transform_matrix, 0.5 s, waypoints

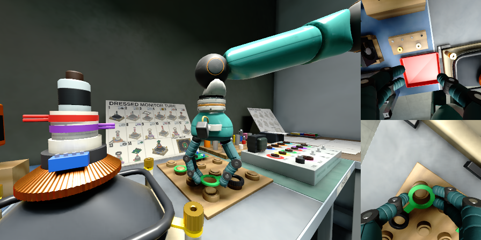R 443 -111 56, 1 0 -100, 49 87 0, 37, tips 0 -28 145, 12 27 146, -12 27 146. L 346 333 229, 0 0 -100, 17 -99 0, 53, tips 0 36 145, 12 -34 146, -12 -35 147. Base. Head -7 2. Camera 183 -11 195, 99 -12 -4, -12 -99 0
right matrix: -0.871 0.491 0.009 0.443 0.491 0.871 -0.003 -0.111 -0.009 0.002 -1.000 0.056; gripper: 0.037; thumb: 0.000 -0.028 0.145; index: 0.012 0.027 0.146; middle: -0.012 0.027 0.146
left matrix: 0.986 0.166 -0.002 0.346 0.166 -0.986 -0.001 0.333 -0.002 0.001 -1.000 0.229; gripper: 0.053; thumb: 0.000 0.036 0.145; index: 0.012 -0.034 0.146; middle: -0.012 -0.035 0.147
base: 0.000 0.000 0.000
head: -0.121 0.036

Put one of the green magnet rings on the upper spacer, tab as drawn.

right matrix: -0.441 0.898 0.004 0.411 0.898 0.441 -0.002 -0.048 -0.004 0.003 -1.000 0.173; gripper: 0.023; thumb: 0.000 -0.022 0.144; index: 0.012 0.023 0.145; middle: -0.012 0.021 0.145
left matrix: 0.986 0.166 -0.003 0.346 0.166 -0.986 -0.001 0.333 -0.003 0.000 -1.000 0.228; gripper: 0.054; thumb: 0.000 0.035 0.145; index: 0.012 -0.034 0.147; middle: -0.012 -0.034 0.147
head: -0.120 0.037
